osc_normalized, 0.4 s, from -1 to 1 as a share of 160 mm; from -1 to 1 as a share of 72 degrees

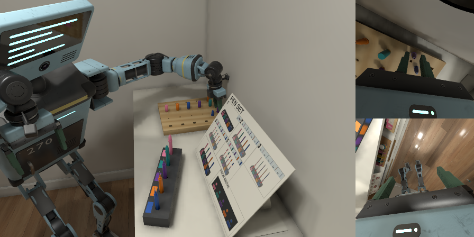R 347 -115 1065, 0 0 -100, 0 -100 0, 110. L 436 696 862, 9 15 -98, 87 -49 1, 28. Base. Camera 952 -259 1489, -54 65 -54, 79 62 -4

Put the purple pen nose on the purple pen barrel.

[0.000, 0.000, 0.000, 0.000, 0.000, 0.000, -1.00, 0.001, 0.002, -0.055, 0.000, 0.000, 0.000, 0.49, 0.000, 0.000, 0.000]
